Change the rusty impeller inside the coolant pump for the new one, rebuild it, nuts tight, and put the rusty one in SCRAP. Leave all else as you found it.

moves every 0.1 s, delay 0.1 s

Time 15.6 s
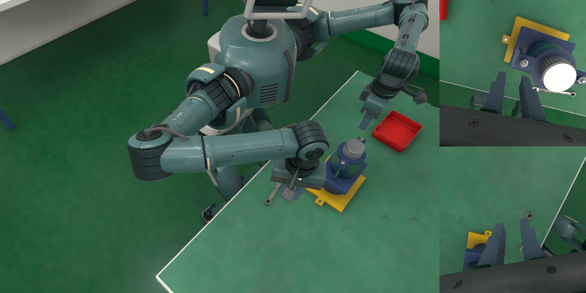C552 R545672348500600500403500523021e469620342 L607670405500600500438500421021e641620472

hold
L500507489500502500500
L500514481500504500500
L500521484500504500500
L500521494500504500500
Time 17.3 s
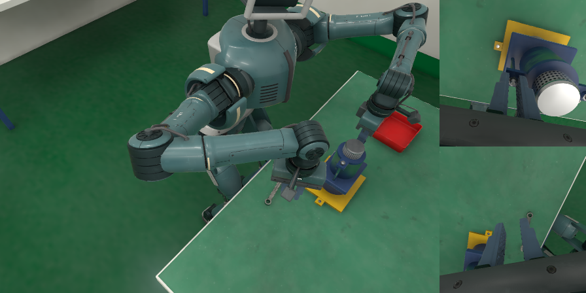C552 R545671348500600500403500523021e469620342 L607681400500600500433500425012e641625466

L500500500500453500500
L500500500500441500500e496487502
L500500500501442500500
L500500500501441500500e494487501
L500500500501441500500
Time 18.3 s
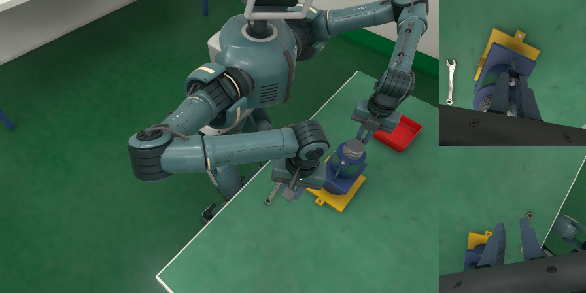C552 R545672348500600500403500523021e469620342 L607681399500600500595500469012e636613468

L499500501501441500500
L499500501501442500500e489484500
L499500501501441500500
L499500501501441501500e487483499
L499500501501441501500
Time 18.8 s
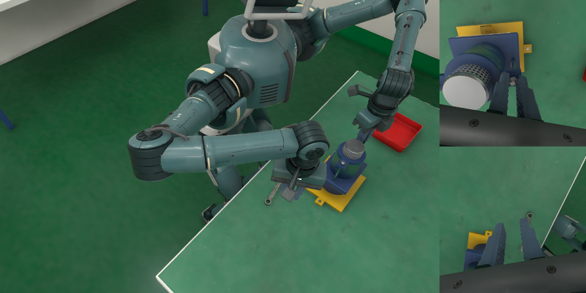C552 R545671348500600500403500523021e469620342 L608681399500600500574500568012e630605468

L499500501501441501500e485482498
L499500501501442500500
L499500501501441500500e491491499
L499500501501441500500e499500500
L499500501501441501500
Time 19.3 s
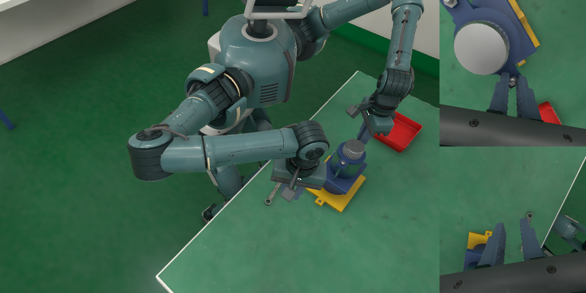C552 R545672348500600500403500523021e469620342 L608681400500600500478500597012e625599467

L499500500500446501500
L499500500500465500500
L499500500500486500500
hold
hold
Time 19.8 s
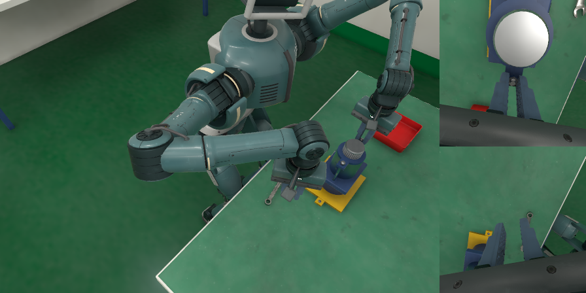C552 R545671348500600500403500523021e469620342 L608681400500600500432500573012e622596467

L499500500500511500510
L499500500500524500509
L499500500500541500500e512512501
L500500500500554500500
L500500500499561500500e516517502
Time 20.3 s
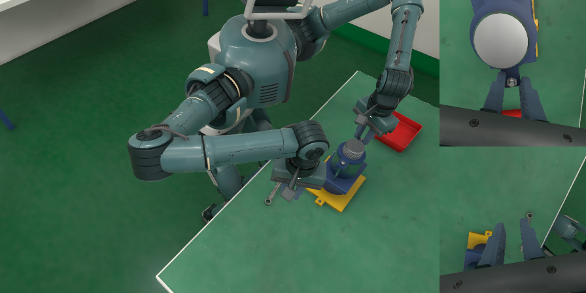C552 R545672348500600500403500523021e469620342 L607681400500600500478500598021e627601467

L500500500499562500500
L500500500499563500500e513517501
L500500500500562500500
L501500499500562500500e511516499
L500500500500562500500
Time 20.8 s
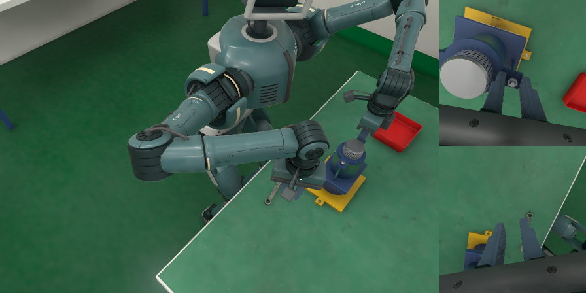C552 R545671348500600500403500523021e469620342 L607681400499600500578500563021e634610468

L500500500499562500500e509515500
L500501500499562500500
L500500500499563499500e507514499
L500500500499562499500
L500500500500562500500e506512499
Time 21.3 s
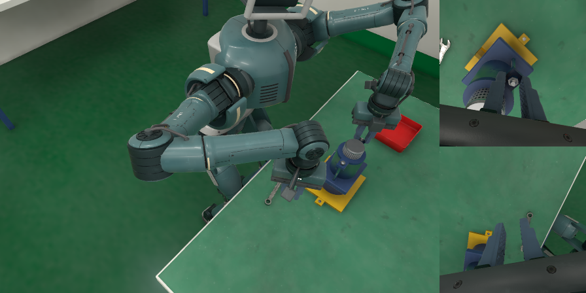C552 R545671348500600500403500523021e469620342 L607681400500600500591500458021e639618467

L500501500500562500500
L500500500499563499500e504511499
L500501500499562500500
L500500500500562500500e504512498
L500500500500562500500
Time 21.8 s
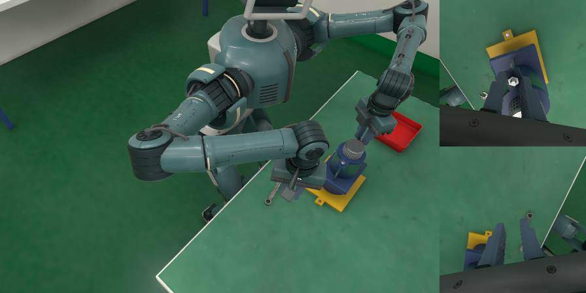C552 R545671348500600500403500523021e469620342 L607681400499600500504500400021e641625467

L500500500499563499500e503509499
L500501500499562500500
L500500500499562500500e502508499
L500500500499560500500
L500500500499547500500
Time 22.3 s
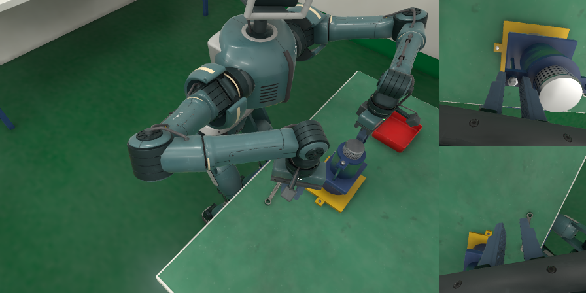C552 R545672348500600500403500523021e469620342 L607681400499600500412499452021e643630466

L500500500500530500479
L500500500500515499500
hold
hold
hold
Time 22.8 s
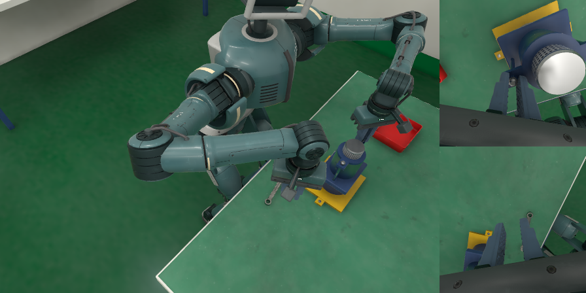C552 R545671348500600500403500523021e469620342 L607681400500600500402500478012e643631466

hold
L499500500500476501500e499494501
L499500500500451501500
L499500500501439501500e497489501
L499500500501439501500
L499500500501440501500e497489502
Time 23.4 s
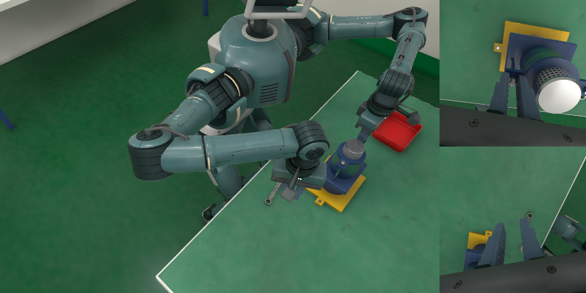C552 R545672348500600500403500523021e469620342 L607681400500600500444500417012e642627466

L500500500501439500500
L500500500501439500500
L500500500501439500500e496489501
L500500500501439500500
L499500500501439500500e495486502
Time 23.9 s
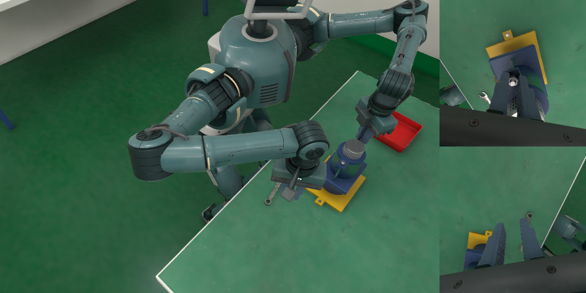C552 R545672348500600500403500523021e469620342 L607681399500600500548500412012e640622467

L499500500501439501500
L499500501500439501500e494486502
L499500501501439500500
L499500501501440500500e493486500
L499500501501439501500
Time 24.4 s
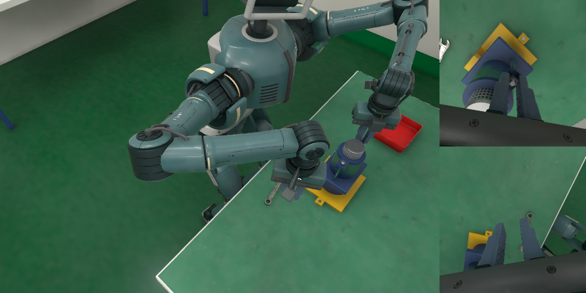C552 R545671348500600500403500523021e469620342 L607681399500600500600500500012e637615467

L499500501500439501500e492485501
L499501501501439501500
L499501501501439501500e489483500
L499501501501439501500
L499501501501440500500
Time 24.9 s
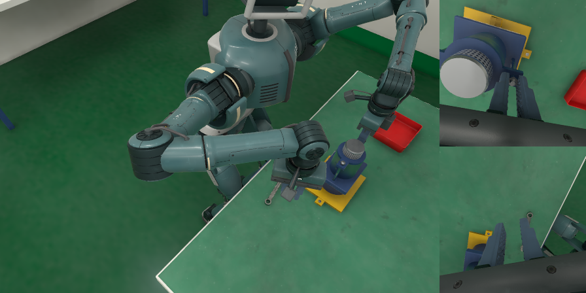C552 R545672348500600500403500523021e469620342 L607681399500600500546501589012e632607468

L499501501501439500500e486483498
L499501501501439500500
L499501501501439501500e483482498
L499501500501443501500
L499501500501464500500
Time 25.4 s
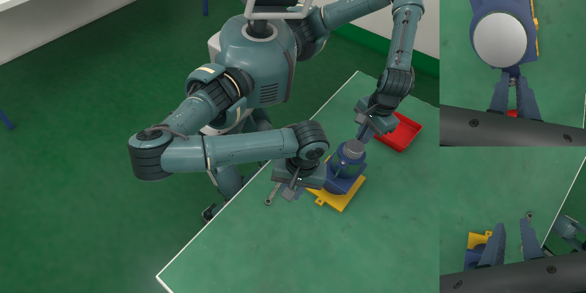C552 R545672348500600500403500523021e469620342 L607681400499600500444500583012e624598467

L499501500500485500500
hold
hold
L499501500500512500510
L499501500500525500509
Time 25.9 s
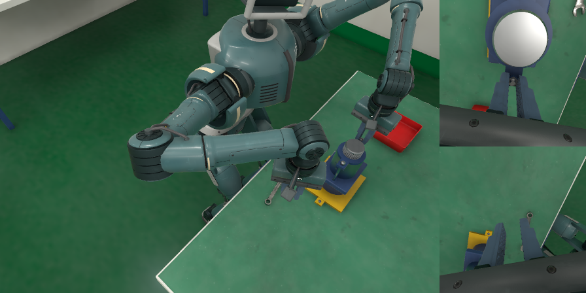C552 R545671348500600500403500523021e469620342 L607681400500600500437500578016e624598467

L500500500500542500500e511511501
L500500500500554500500
L500500500499561500500
L500500500499562500500e515518502
L501500500500562500500
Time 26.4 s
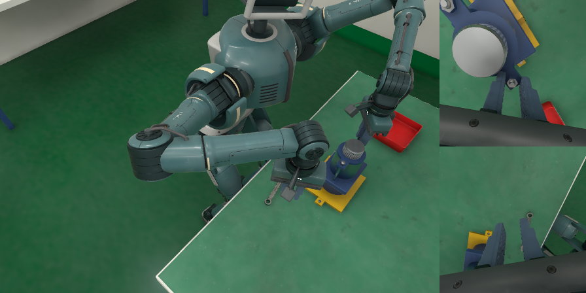C552 R545671348500600500403500523021e469620342 L607681400500600500524500597021e631606468

L500500500500562500500e511515500
L500500500500563500500
L500500500499563500500e509515500
L500500500499562500500
L500500500499562500500e507514499
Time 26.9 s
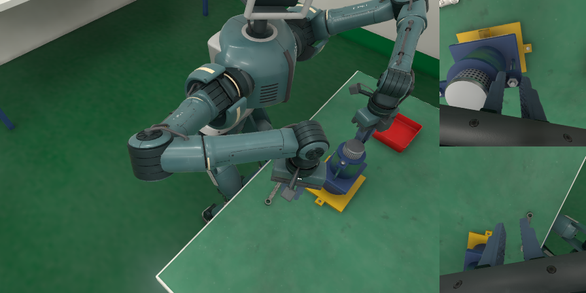C552 R545672348500600500403500523021e469620342 L607681400499600500598501521021e637614468

L500500500500562500500
L500500499499562499500
L500500500499562499500e505512498
L500500500500562500500
L500500500500563500500e504511498
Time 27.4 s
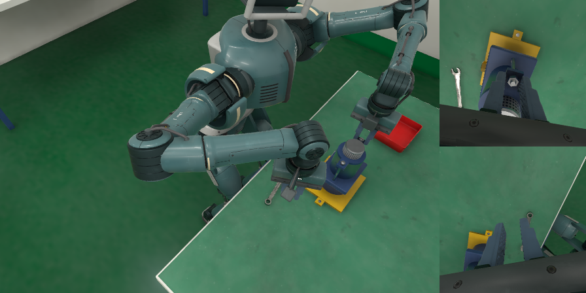C552 R545671348500600500403500523021e469620342 L607681400500600500563500422021e640621467

L500501500499563500500
L500500500499562500500e504511499
L500500500500562500500
L500500500499562499500e502508498
L499501500499563500500
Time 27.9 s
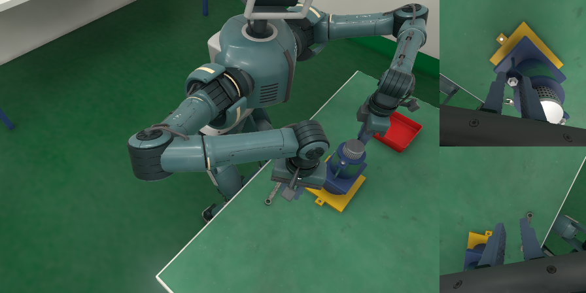C552 R545671348500600500403500523021e469620342 L607681400500600500458500409021e642627466

L500500500499563500500
L501500500499560500500e502509499
L500500500499546500500
L500500500500530499479
L500500500500515499500
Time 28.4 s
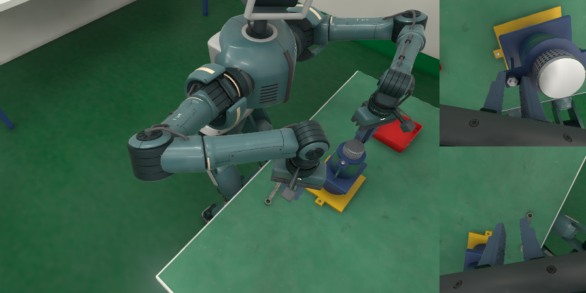C552 R545671348500600500403500523021e469620342 L607681400500600500403500476021e643631466

L500500500500505500500
hold
hold
hold
L499500500500476500500
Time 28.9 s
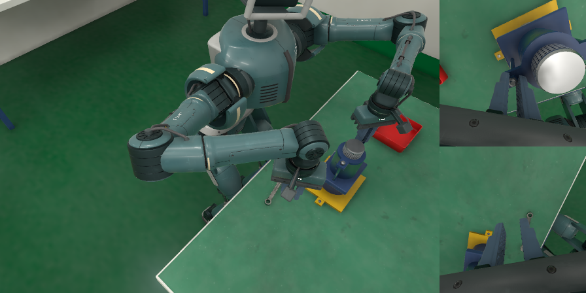C552 R545671348500600500403500523021e469620342 L607681400500600500402500481012e643631466

L499500500500451500500e498491501
L499500500501439501500
L499500500501439501500e497489501
L499500500501439501500
L499500500501439500500e497489502
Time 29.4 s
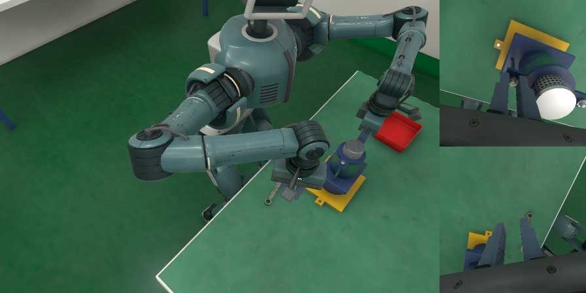C552 R545672348500600500403500523021e469620342 L607681400500600500462500408012e642627466

L499500500501439500500
L499500500501439500500e497489502
L499500500501439501500
L499500500500438501500e495486502
L499500500501439500500
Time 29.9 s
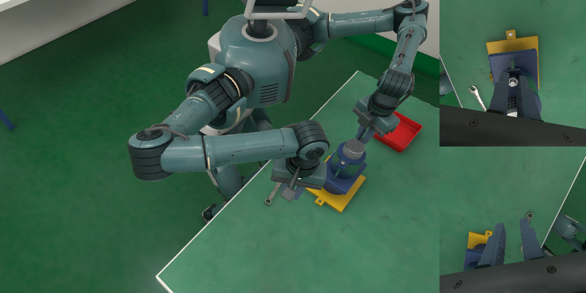C552 R545671348500600500403500523021e469620342 L607681400500600500564500423012e640621467

L499500500501439500500
L499500500501439500500e494487501
L499500500500439501500
L499500500500438501500e492484502
L499500500501438501500
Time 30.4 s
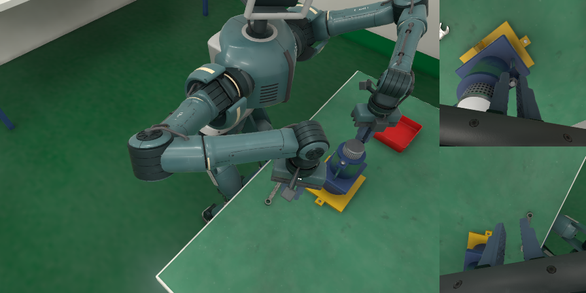C552 R545672348500600500403500523021e469620342 L607681399500600500598500522012e636614468

L499500500501439500500
L499500500501439500500e490484500
L499500500500439500500
L499500500500439500500e487482500
L499500501501439501500
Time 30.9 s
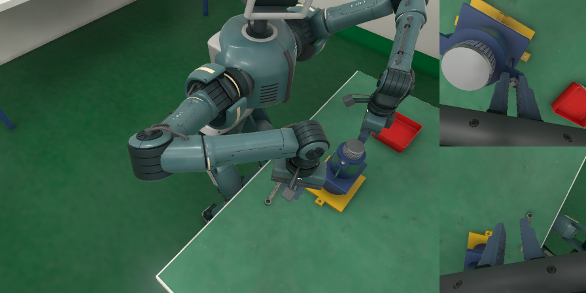C552 R545671348500600500403500523021e469620342 L607681399500600500526500597012e631606468

L499500500501439501500e485482499
L499500500501439500500
L499500500501442500500
L499500500500463500500
L499500500500485500500
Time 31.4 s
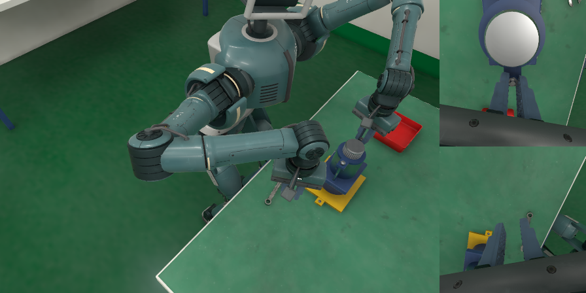C552 R545671348500600500403500523021e469620342 L607681400500600500435500576012e624598467

hold
hold
L499500500500511500510e502502500
L499500500500524500509
L500500500500542500500e512511502
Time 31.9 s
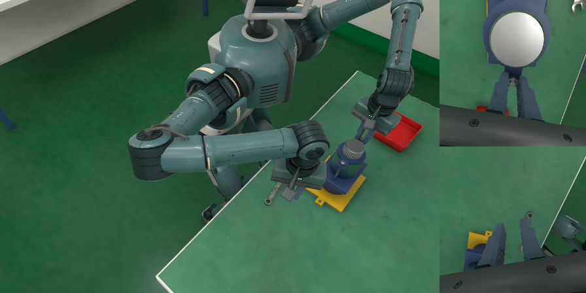C552 R545671348500600500403500523021e469620342 L607681400500600500445500584021e625599467

L501500500500555500500
L500500500500561500500e516518502
L500500500499562500500
L500500500499562500500e512516501
L500500500500562500500
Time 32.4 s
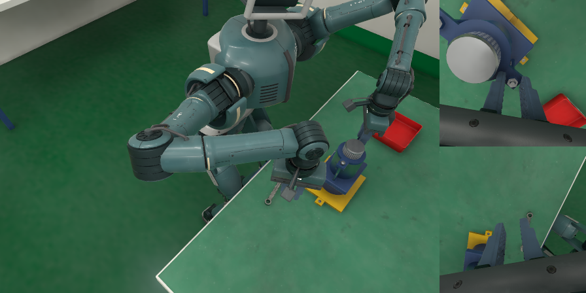C552 R545671348500600500403500523021e469620342 L607681400500600500545501589021e633608468

L500500500500562500500e510515499
L500500500500562500500
L500500500499562500500e508514500
L500501500499562500500
L500500500499563500500
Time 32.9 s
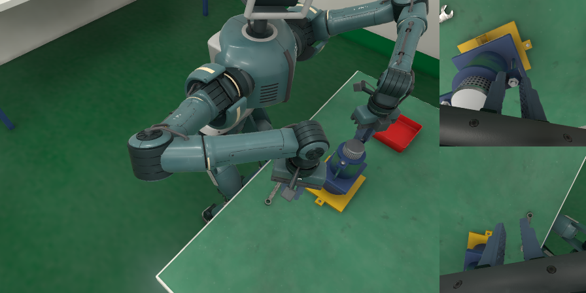C552 R545672348500600500403500523021e469620342 L607681400499600500600501500021e637616468

L500500500500562500500e506513498
L500500500500562499500
L500500500499563499500e504511498
L500501500499562500500
L500500500499562500500e504511499
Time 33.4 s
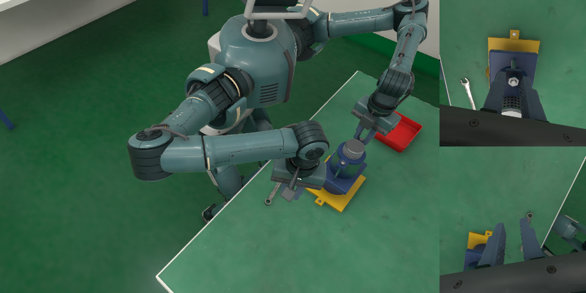C552 R545672348500600500403500523021e469620342 L607681400500600500544500410021e641623467

L500500500500562500500
L500500500500563500500e503510498
L500500500499563500500
L500500500499562500500e502508499
L500500500499562499500
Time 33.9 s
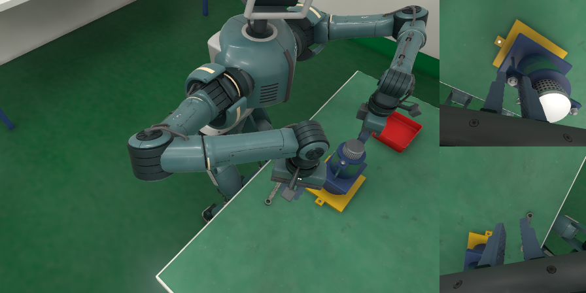C552 R545672348500600500403500523021e469620342 L607681400499600500439500421021e642628466

L500500499499560499500
L500500500499547500500
L500500500500530500479e501503500
L500500500500514500500
L500500500500505500500
